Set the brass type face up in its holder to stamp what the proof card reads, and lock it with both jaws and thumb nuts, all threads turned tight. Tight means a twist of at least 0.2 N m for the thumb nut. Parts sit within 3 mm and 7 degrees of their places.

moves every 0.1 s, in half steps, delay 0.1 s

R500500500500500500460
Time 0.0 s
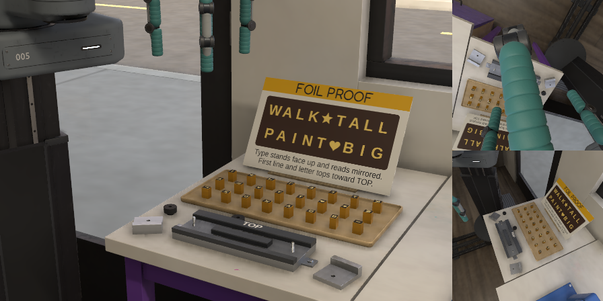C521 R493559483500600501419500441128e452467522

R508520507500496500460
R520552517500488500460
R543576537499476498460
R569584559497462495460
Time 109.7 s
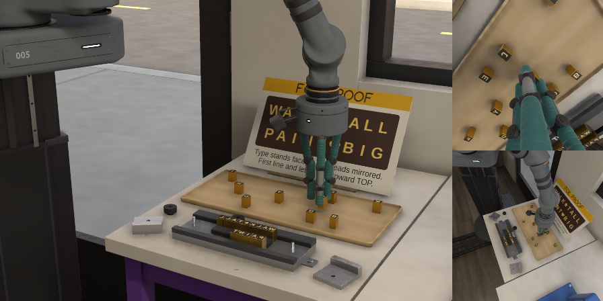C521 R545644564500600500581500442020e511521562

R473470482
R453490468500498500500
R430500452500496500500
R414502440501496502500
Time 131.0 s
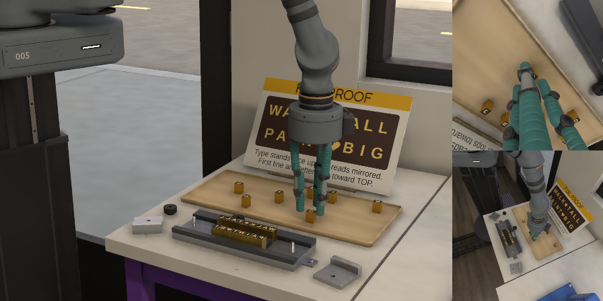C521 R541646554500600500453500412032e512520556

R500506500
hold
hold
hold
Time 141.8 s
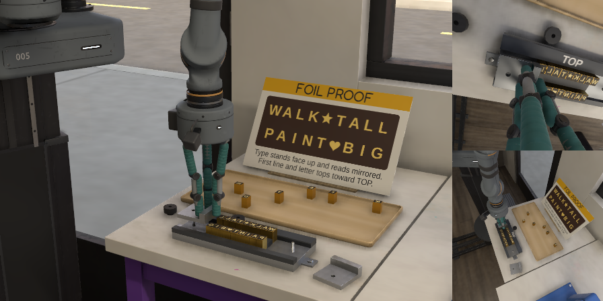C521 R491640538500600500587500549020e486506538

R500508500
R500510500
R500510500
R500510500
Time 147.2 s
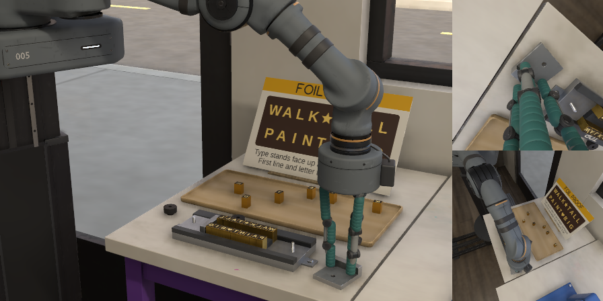C521 R549649505500600500432500427028e503542523

hold
hold
hold
R500502500500500500492
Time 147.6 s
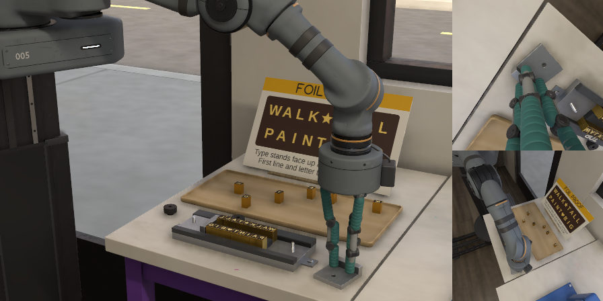C521 R549649504500600500432500427020e503543523

hold
hold
hold
hold
R500484500
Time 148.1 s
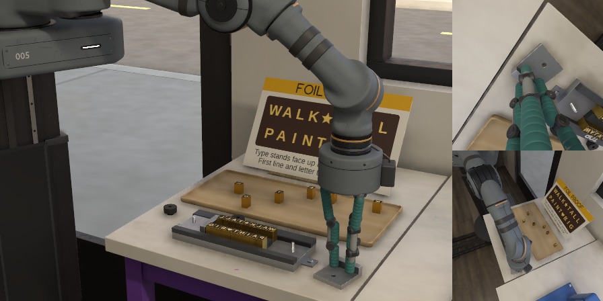C521 R549649505500600500432500427020e503543523

R500464500
R498446501
R495444503500496500500
R488462508500480500500
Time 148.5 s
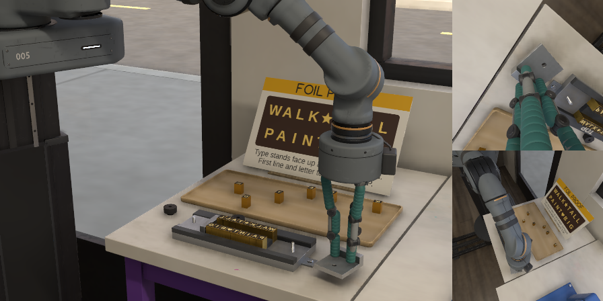C521 R549643504500600500432500427020e504535523

R478486513501460502500
R463498520499434503500
R453500528499414503500
R447498533500404500500
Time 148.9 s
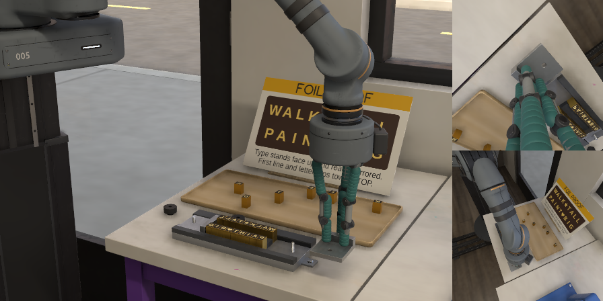C521 R544638507500600500458500409020e503524523

R443498533501400502500
R443500533501398502500
R444502532502398504500
R446500531499404503500
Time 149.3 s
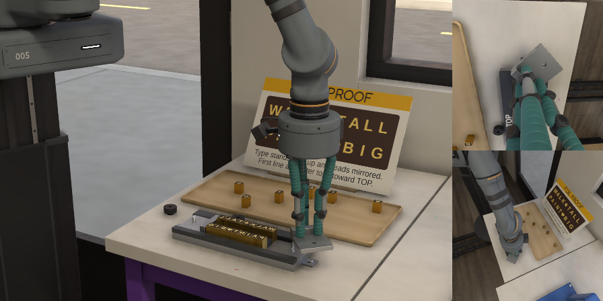C521 R532638514501600500532499405020e500514524

R452500528499414503500
R466502521501438502500
R479504512501462502500
R491506504501482502500
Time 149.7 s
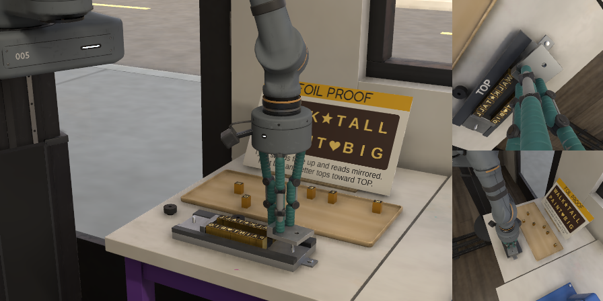C521 R522638520501600500582499442020e497510526

R498506501
hold
hold
hold
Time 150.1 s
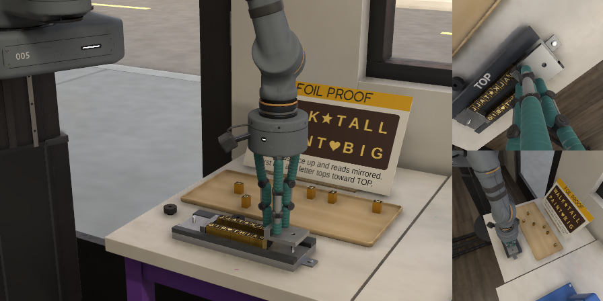C521 R521639521500600500586500449020e497511526

R500502500
R498506501
R498508501
R500506500
R500506500
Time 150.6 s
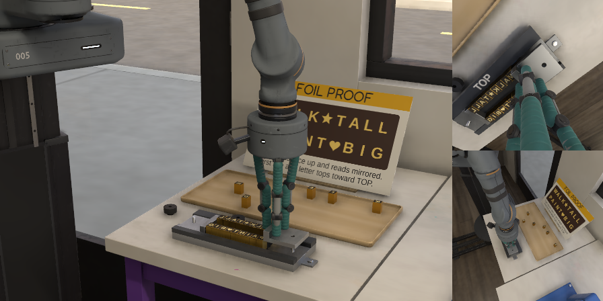C521 R521640521500600500586500449020e498512526

R500508500
R500510500
R500510500
R500510500
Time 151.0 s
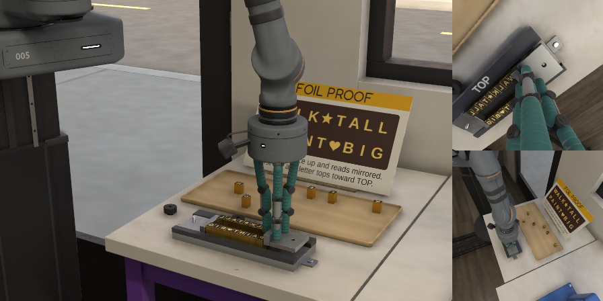C521 R521642521500600500586500449020e498513525

R500510500
R500510500
R500510500
R500508500
